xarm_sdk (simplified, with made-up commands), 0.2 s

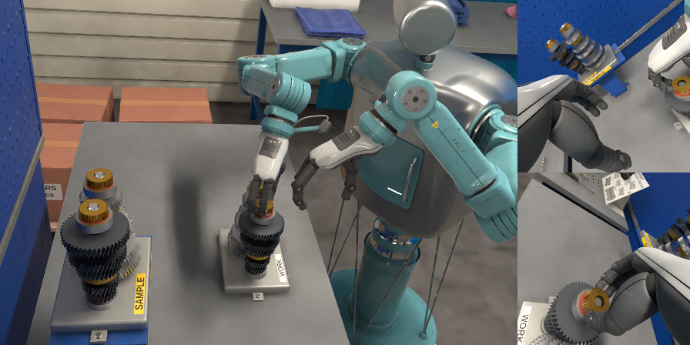R 592 48 213, 0 0 -100, 86 50 0, 34, tips 16 22 124, 22 72 126, 4 72 125. L 593 196 328, 0 0 -100, -94 34 0, 70, tips 15 -4 124, 21 -89 125, 4 -89 125. Base. Camera 1175 693 879, -54 -62 -57, -79 60 10
right.set_servo_cartesian([592.4, 48.4, 212.7, 180.0, 0.2, 120.2])
right.set_gripper_position(304)
right.move_thumb(16.1, 22.4, 124.1)
right.move_index(21.7, 71.8, 125.6)
right.move_middle(3.5, 71.7, 125.5)
left.set_servo_cartesian([593.5, 196.1, 327.5, -179.9, -0.1, -109.6])
left.set_gripper_position(618)
left.move_thumb(15.4, -4.4, 124.5)
left.move_index(21.4, -89.1, 125.4)
left.move_middle(4.0, -89.1, 125.4)
base.move(0.0, 0.0, 0.0)

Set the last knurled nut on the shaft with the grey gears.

right.set_servo_cartesian([592.0, 47.4, 224.7, 180.8, 2.3, 120.5])
right.set_gripper_position(399)
right.move_thumb(15.1, 15.8, 124.1)
right.move_index(21.2, 78.0, 125.6)
right.move_middle(3.6, 77.2, 125.5)
left.set_servo_cartesian([593.5, 195.9, 327.6, -179.9, -0.1, -109.6])
left.set_gripper_position(616)
left.move_thumb(15.5, -4.5, 124.5)
left.move_index(21.3, -89.0, 125.3)
left.move_middle(4.0, -89.3, 125.3)
